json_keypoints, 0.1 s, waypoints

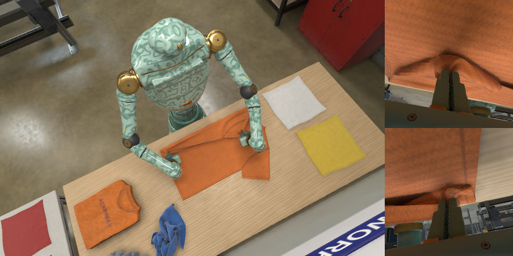R 325 -243 839, -69 1 -72, -2 -100 1, 3. L 432 231 850, -58 1 -82, -1 -100 0, 3. Base. Camera 751 -148 2189, -36 8 -93, 45 89 -9
{"right": {"points": [408.6, -243.5, 925.9, 325.6, -231.2, 839.3, 325.3, -254.6, 839.5]}, "left": {"points": [501.6, 229.6, 948.5, 432.1, 219.2, 850.5, 432.5, 242.7, 850.5]}, "base": [0.0, 0.0, 0.000]}

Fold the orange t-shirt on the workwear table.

{"right": {"points": [410.0, -243.9, 922.3, 326.2, -232.9, 836.5, 326.0, -253.9, 836.6]}, "left": {"points": [504.0, 229.8, 944.4, 435.5, 221.5, 845.7, 435.8, 241.5, 845.8]}, "base": [-0.5, 0.2, 0.000]}
